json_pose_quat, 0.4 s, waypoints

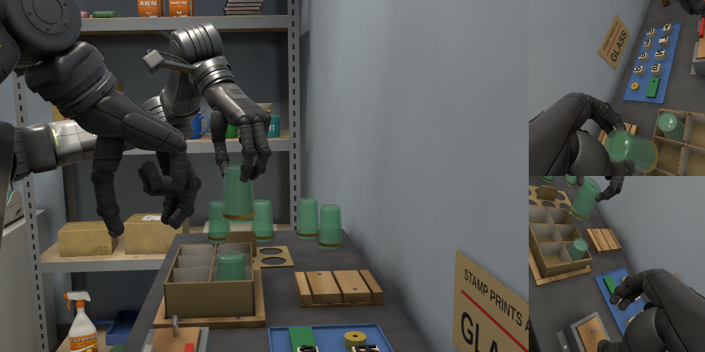R 436 -249 194, 0 0 -100, 81 59 0, 47, tips 15 16 124, 24 78 126, 6 78 126, -10 40 66, -21 39 60. L 528 18 202, 0 0 -100, -71 70 0, 35, tips 15 -21 124, 24 -70 126, 6 -71 125, -10 -42 56, -22 -42 51. Base. Camera 552 -802 328, 2 99 -16, 100 -3 -2
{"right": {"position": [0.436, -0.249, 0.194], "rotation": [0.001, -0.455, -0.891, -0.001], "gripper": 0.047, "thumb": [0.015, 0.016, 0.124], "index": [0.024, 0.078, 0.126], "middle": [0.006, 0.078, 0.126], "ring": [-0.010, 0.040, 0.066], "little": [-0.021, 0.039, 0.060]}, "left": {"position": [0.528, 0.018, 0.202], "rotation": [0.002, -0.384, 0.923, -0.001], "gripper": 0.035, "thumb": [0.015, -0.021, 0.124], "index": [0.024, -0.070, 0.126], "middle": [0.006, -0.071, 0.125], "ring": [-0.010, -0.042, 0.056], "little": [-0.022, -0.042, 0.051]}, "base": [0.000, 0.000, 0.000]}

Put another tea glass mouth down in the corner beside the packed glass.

{"right": {"position": [0.436, -0.248, 0.194], "rotation": [0.001, -0.454, -0.891, -0.002], "ring": [-0.010, 0.040, 0.065], "little": [-0.021, 0.039, 0.059]}, "left": {"position": [0.468, -0.047, 0.196], "rotation": [0.000, -0.384, 0.923, -0.001], "gripper": 0.020, "thumb": [0.016, -0.038, 0.121], "index": [0.023, -0.061, 0.124], "middle": [0.006, -0.063, 0.123], "little": [-0.021, -0.041, 0.051]}}
